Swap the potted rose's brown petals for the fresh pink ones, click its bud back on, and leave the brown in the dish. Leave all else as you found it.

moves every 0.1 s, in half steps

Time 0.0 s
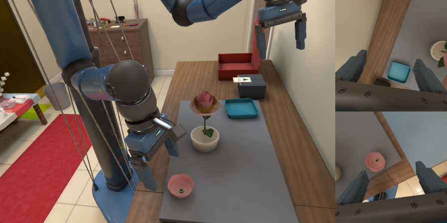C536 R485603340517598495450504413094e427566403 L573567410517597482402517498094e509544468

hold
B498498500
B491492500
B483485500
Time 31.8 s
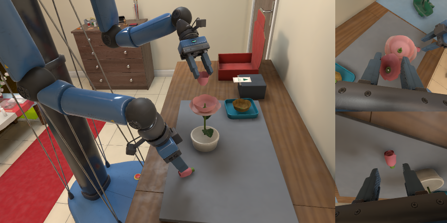C536 R495631370535593514465499594046e400566391 L520587425526565429406500467039e432566494

hold
R500500500500500500500
hold
L499498497
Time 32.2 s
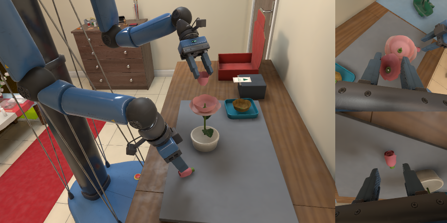C536 R495631370535593514464500593046e400566391 L520587425526565429406500467039e432566494

R498510499 L499500486500502500500
R497522501500502500500 L499500471500506500500
R497534501500504500500 L495500450499510502500
R497544498500504500500 L495502431499512502500
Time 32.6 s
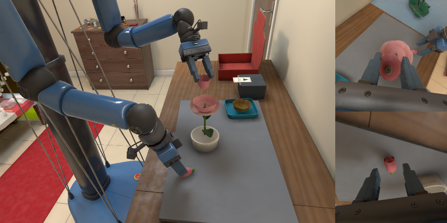C536 R494637370535593513466500594046e401566391 L519587416521565427404500472039e435566493

R498540499 L497502425500514500500
R498532499 L495504431500514500500
R498524499 L495514455
R500518500500500500475 L498524480500504500500
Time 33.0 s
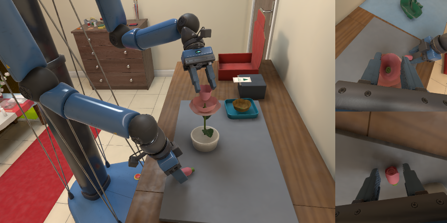C536 R494644370535593513466500594046e402566390 L519590403515565426402500479039e442565488

R499508502 L499528494
R499502502 L500528500
L499526502
L500522500500500500525
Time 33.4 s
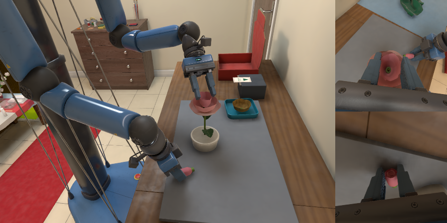C536 R494645370535593513466500594025e403566390 L519596403515565426402500480039e442565488

L500514500
hold
hold
R500498500500500500495
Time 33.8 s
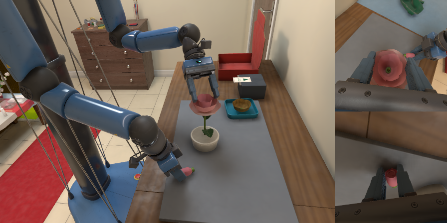C536 R494645370535593513466500594025e403566390 L519597403515565426402500480064e442565488

hold
R500500500
hold
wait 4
R500486500 L498488503
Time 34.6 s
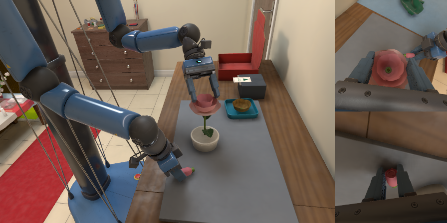C536 R494645370535593513466500594025e403565390 L519596403515565426402500480064e442565488

R500472500 L498476511500498500530
R499454502 L498468522498494499500
R500440504503506499500 L497466538498488499500
R501434514513522498500 L499470558500480500500
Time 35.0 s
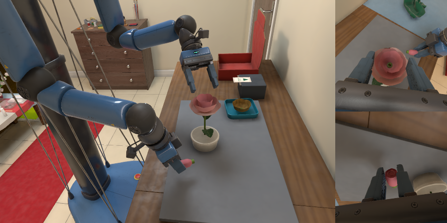C536 R494634371536592513470498595025e400566391 L519590410520565426404500473068e439566490

R502434527524540496500 L503476572500472500500
R503442537534554495500 L503480579500466500500
R504452543541564495500 L502480584500464500500
R504458547545568495500 L503480582500466500500
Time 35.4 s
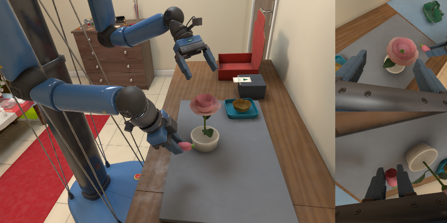C536 R495621379546587519512472595025e393566394 L519585428538565434413500450094e427566496

R505458545547568496500 L504482580500466500500
R505458545549566497500 L504484573500468500500
R504460543548558499500 L503486563501472498500
R503472530538540500500 L502490546501478498500
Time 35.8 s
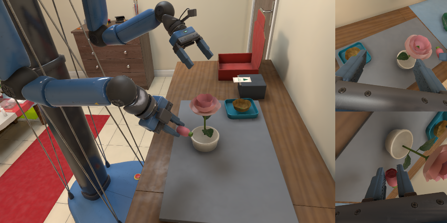C536 R496613389558578524550443565025e385566396 L520581443552564444427500432094e417565499

R503482518526526500500 L501494529500486500500
R503476525534534502500 L502496513
R503464537550548503500
R503458544559552503500
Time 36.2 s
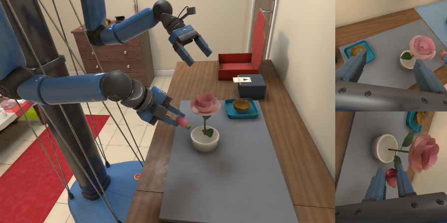C536 R496606395565571529565429528025e381566397 L520581446554564446430500429094e415565500

R502458543558548505500
R502470532543534503500
R502480520531522503500
R502474523539526505500
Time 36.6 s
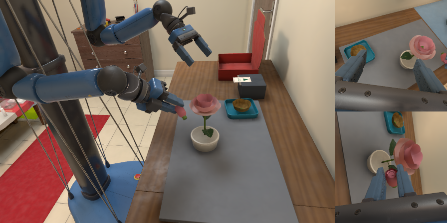C536 R497601401570563533569428492025e377566397 L520581446554564446430500429094e415565500

R502466534554534508500
R502462543564538511500
R502458543567538513500
R502456543569536514500
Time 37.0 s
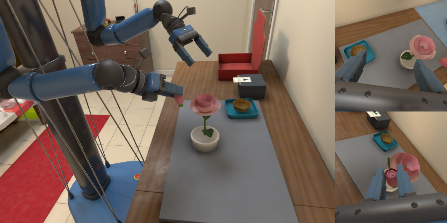C536 R497591411576551540564454438025e374565397 L520581446554565446430500429094e415565500

R500458542569532514500
R501464536564528514500
R503470530554524512500
R502478523537516509500
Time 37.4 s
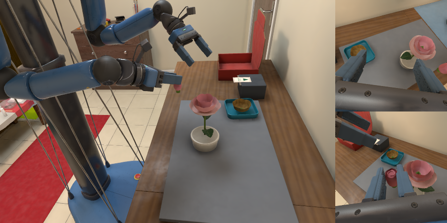C536 R498584418580540544551493414025e371565396 L520581446554565446430500429094e415565500

R501486514523510505500
R499494506512504503500
R499498502
hold
hold
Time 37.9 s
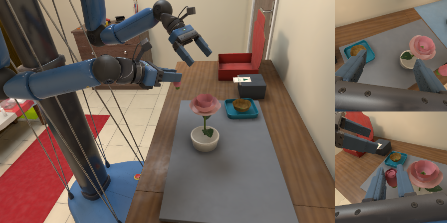C536 R498582420581538545549501413025e370564395 L520581446554564446430500429094e415565500

R510500492500502500500
R523500486500504500500
R539500475498508499500
R554500465498510499500
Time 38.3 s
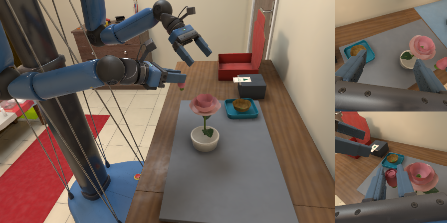C536 R503582417582537542546500411025e375565396 L520581446554564446430500429094e415565500

R562502461500512500500
R562504461500512500500
R554508465500512500500
R543512472500510500500
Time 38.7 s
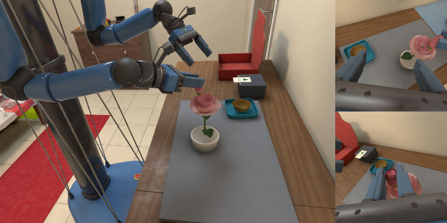C536 R515583409585537536539500408025e386566395 L520581446554565446430500429094e415565500

R524520484
R506526494
R498528499
R498526499
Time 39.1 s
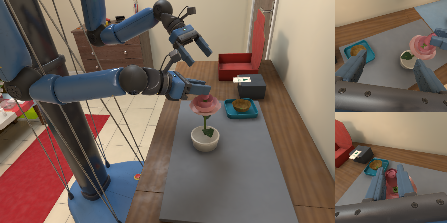C536 R519589406587537533536500407025e389567395 L520581446554565446430500429094e415565500

R500522500
R500516500
hold
R499502502
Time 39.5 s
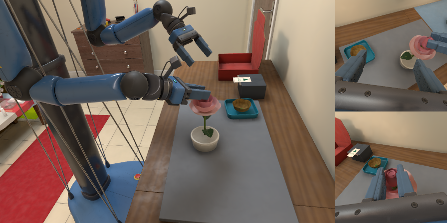C536 R519592406587537533536500407025e389567395 L520581446554565446430500429094e415565500

hold
hold
R500500500
R500502500
R500506500
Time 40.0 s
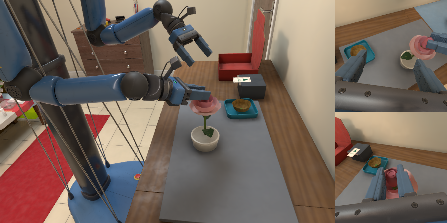C536 R519593406587537533536500407025e389567395 L520581446554565446430500429094e415565500

R500508500
R500510500
R500512500
R500514500
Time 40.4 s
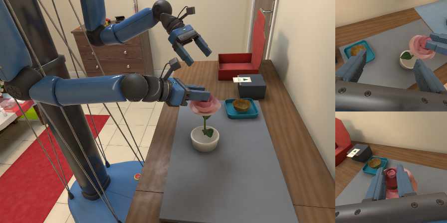C536 R519593406587536533536500407025e389566395 L520581446554564446430500429094e415565500

hold
hold
R500510500
R500506500
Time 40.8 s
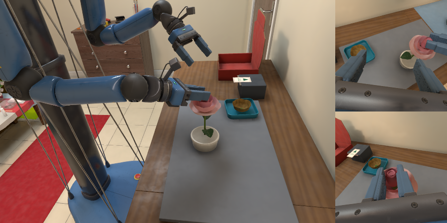C536 R519593406587536533536500407025e389566395 L520581446554564446430500429094e415565500

R500500500
R500496500
hold
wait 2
R500498500
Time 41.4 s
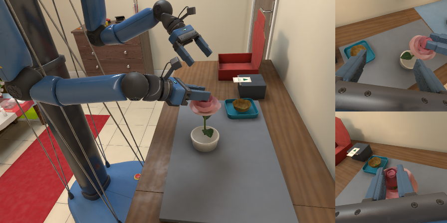C536 R519593406586538533536500407025e389567395 L520581446554565446430500429094e415565500

R500500500500500500521
hold
hold
hold
hold
